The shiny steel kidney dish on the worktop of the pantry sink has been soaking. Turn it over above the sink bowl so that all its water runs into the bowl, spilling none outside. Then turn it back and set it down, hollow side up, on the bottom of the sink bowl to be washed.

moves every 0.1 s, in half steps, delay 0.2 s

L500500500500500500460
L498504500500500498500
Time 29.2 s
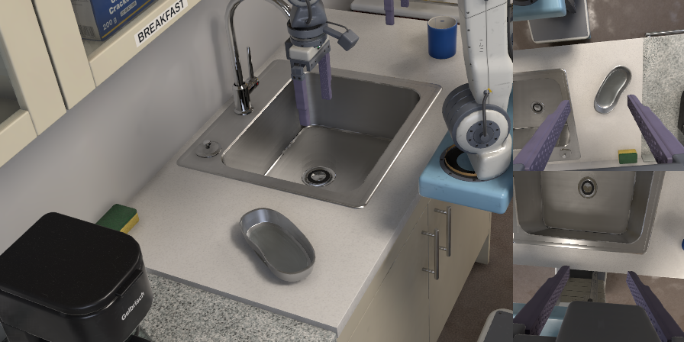C537 R551725680500600500548500588080e618645655 L500712571500600500452500412080e573645574

L494512501497502495500
L486534501489504488500
L474564501482508481500
L464594505474514473500
L459614508469518469500
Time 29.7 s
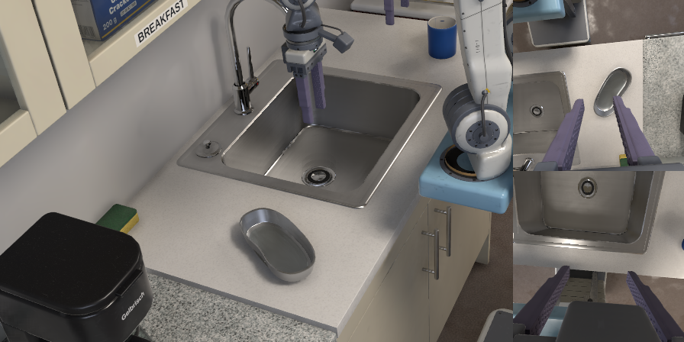C537 R551725680500600500548500588080e618645656 L498715571504600497451499413040e570645574

L460624514465522468500
L465628517462526471500
L469630520460528473500
L474630522460532475500
L478630525461534477500
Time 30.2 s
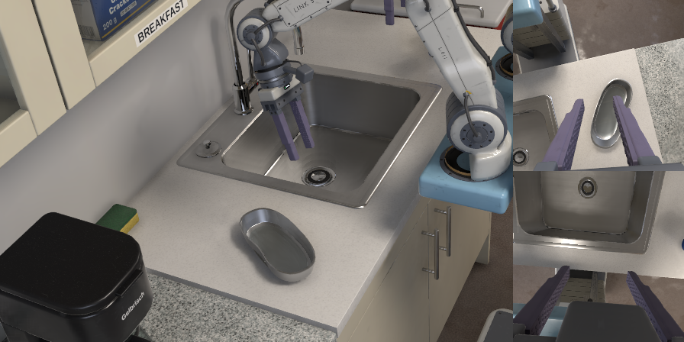C537 R551725680500600500548500588080e618645655 L490739573523593471438492422040e545650579

L485630526461536479500
L491620524466534482500
L496606521471532487500
L497578515480526492500
L500550510487518495500
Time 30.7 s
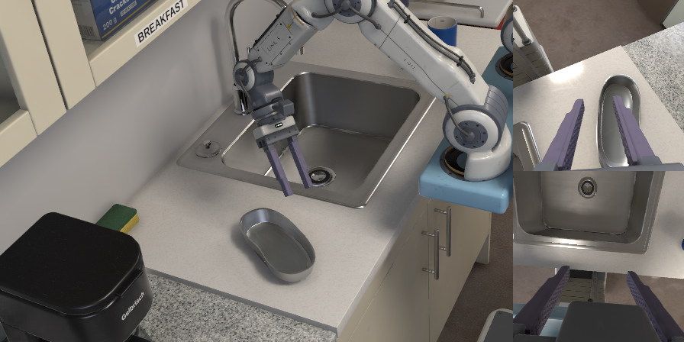C537 R550725680500600500548500588080e618645655 L487766578526577441419484443040e522666594

L499526506
hold
hold
hold
L502502498
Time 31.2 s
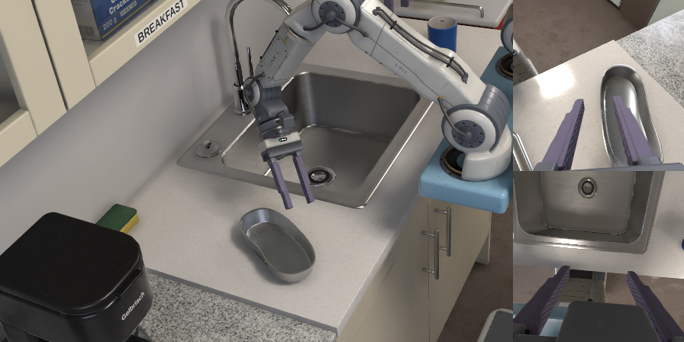C537 R551725680500600500548500588080e618645655 L486775580522571433413483453040e516675602

L499510496
L496526493
L493558487
L490586482
L488596480
L488588482500502500500
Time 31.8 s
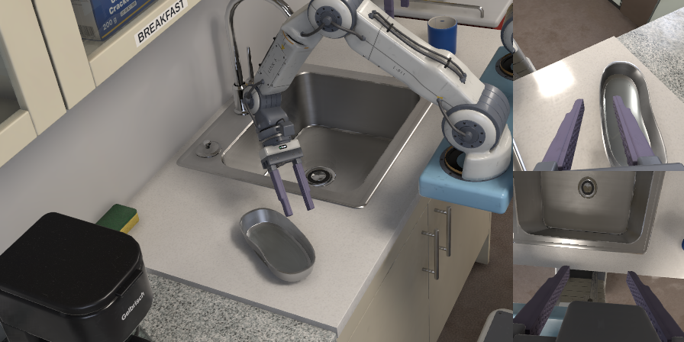C537 R551725680500600500548500588080e618645656 L485783578523571433414483453040e512680602

L491564487
L496540493
hold
hold
hold
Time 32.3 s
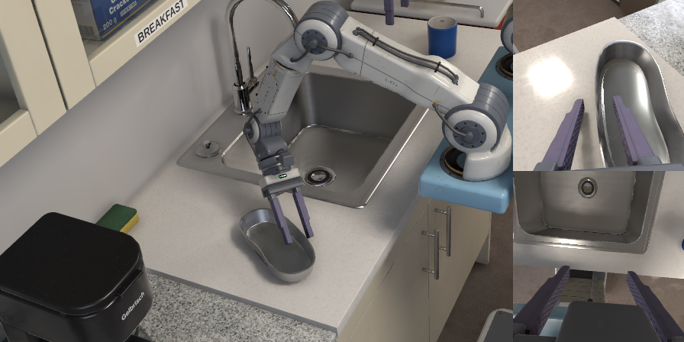C537 R550725680500600500548500588080e618645655 L484795575522571433413483453040e507688603

hold
hold
L500500500500500500460
hold
hold
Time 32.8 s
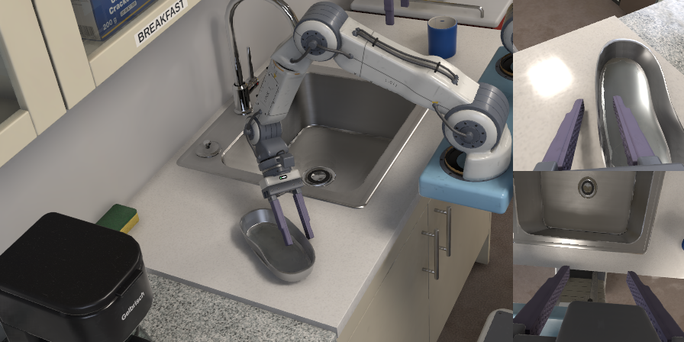C537 R551725680500600500548500588080e618645655 L484796575522571433413483453032e506689603

L500500500
L500498500
L500494500
L500486500
L500470500
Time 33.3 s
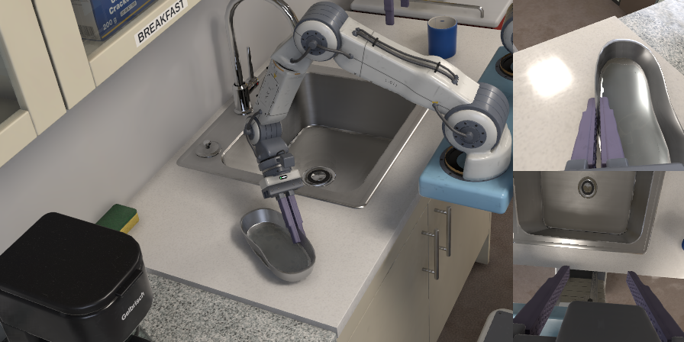C537 R551725680500600500548500588080e618645655 L484796575522571433413483453004e506689603

L500456500
L500442500
L500442500
L500452500
L500468500
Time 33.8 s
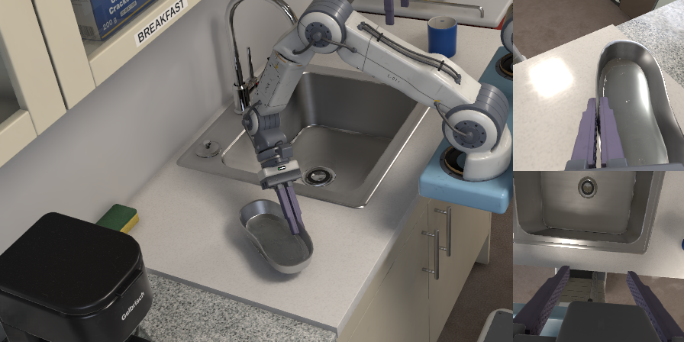C537 R550725680500600500548500588080e618645655 L484788575522571433413483453004e509684602

hold
hold
hold
hold
L500498500498500502500
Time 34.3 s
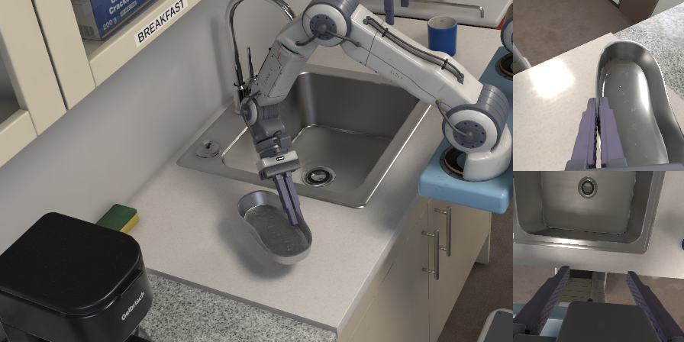C537 R550725680500600500548500588080e618645655 L484783575522571433413483453004e511680601

hold
hold
hold
hold
hold
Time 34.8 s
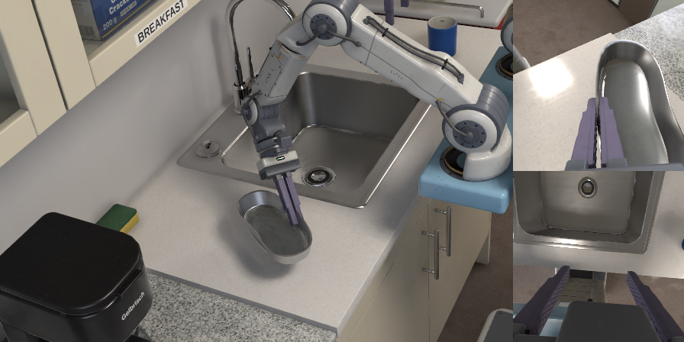C537 R550725680500600500548500588080e618645655 L484783575522571433413483453004e511680601

hold
L500498502
L504496507500498500500
L510492518500494500500
L519488533500490500500
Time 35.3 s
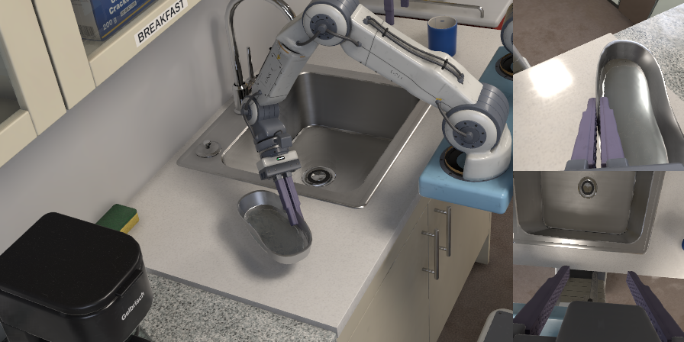C537 R550725680500600500548500588080e618645656 L484783575522571433413483453004e511680601

L531484555498482502500
L542478577498474502500
L553474602498466500500
L560472618500460500500
L565474630500454500500
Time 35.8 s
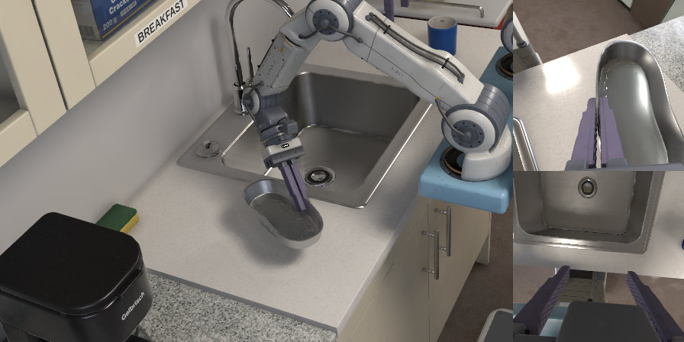C537 R550725680500600500548500588080e618645656 L490780585529571435419482444004e513680604

L564476638500452500500
L561480641500448500500
L555486644500446500500
L549494645500442500500
L541502645500440500500
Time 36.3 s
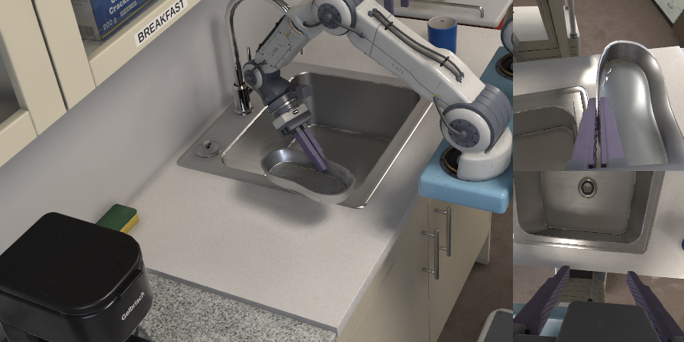C537 R550725680500600500548500588080e618645655 L502776613549571449442482421004e517682613

L530512641500438500500
L517524637500436500500
L502538630500434500500
L488552623500434500500
L473568611500434500500
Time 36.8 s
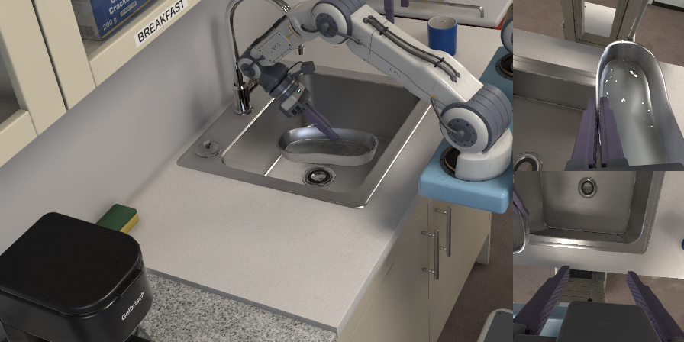C537 R551725680500600500548500588080e618645655 L509778642566571474481482403004e516691620

L462578606502436502500
L454588605509440504500
L453588611518446509500
L462584616531460514500
L473574618541474520500
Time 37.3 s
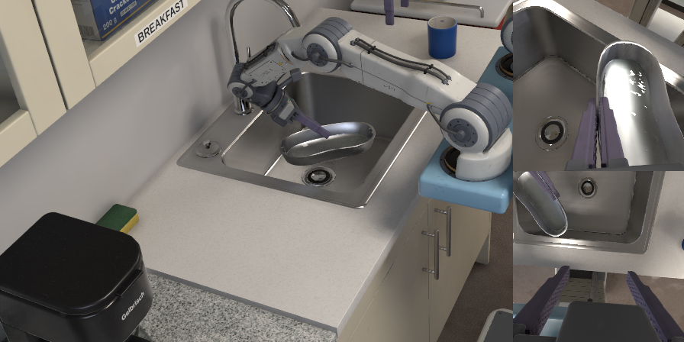C537 R550725680500600500548500588080e618645655 L503792666570571507524485404004e510708623

L486558611548494527500
L496542601553508530500
L505526587555520530500
L515516573556528527500
L517506562558532525500
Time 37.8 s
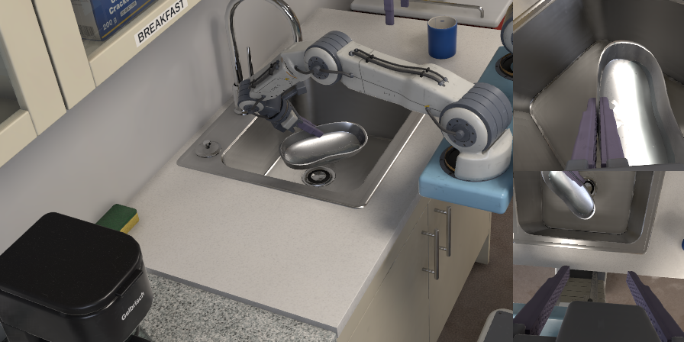C537 R550725680500600500548500588080e618645656 L500806691556573539532525408004e511717627

L519498553560532523500
L519488543561530518500
L516480538560526516500
L512470530562522514500
L509462525562518514500
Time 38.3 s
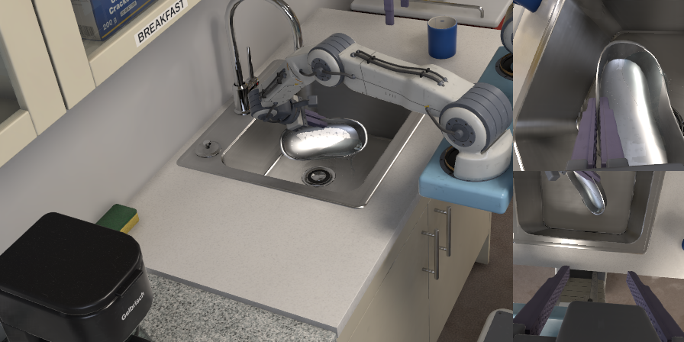C537 R550725680500600500548500588080e618645655 L503806701555563555508562422004e512720629

L510456520564512514500
L507450517566508511500
L507444515567504511500
L504438511571502510500
L506430509576498513500
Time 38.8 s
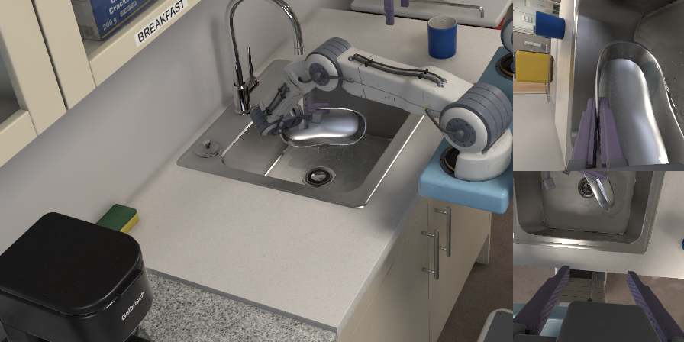C537 R551725680500600500548500588080e618645655 L506798706557539573493590457004e510721627

L505422507582494514500
L507412507589490517500
L507404507594486520500
L509398506598480523500
L511398506597478525500
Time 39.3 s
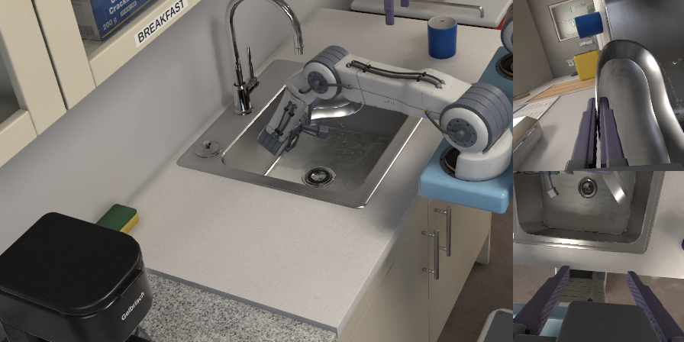C537 R551725680500600500548500588080e618645656 L507782708553497585484598513003e509725626

L513406505589476525500
L511418506574478522500
L509442504552484516500
L505464503533490510500
hold
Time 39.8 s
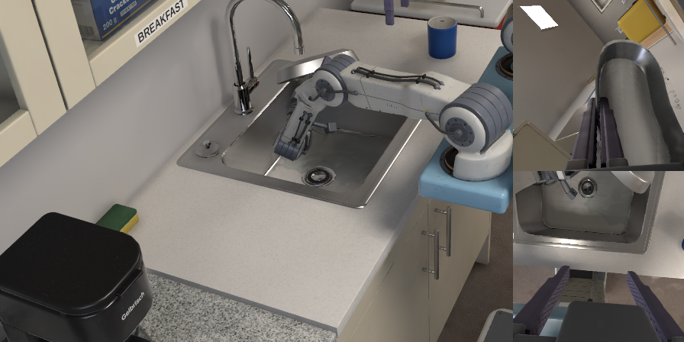C537 R550725680500600500548500588080e618645656 L509763710544453577463568563003e513733630

hold
hold
hold
L500504500498502498500
L500512500491504498500
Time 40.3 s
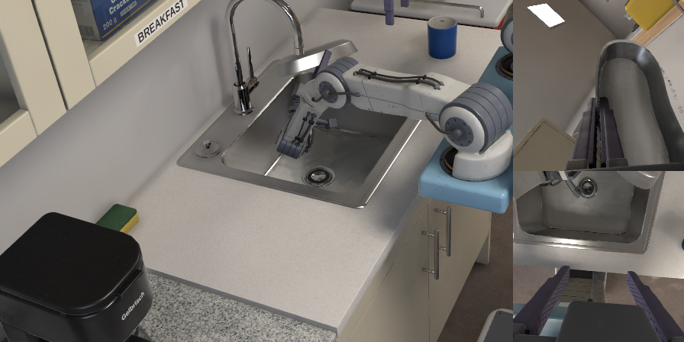C537 R550725680500600500548500588080e618645655 L509760710543447573459561568003e514736632

L496534501474508491500
L494556499454512485500
L492584500430516477500
L492602500413518473500
L492614502403518473500
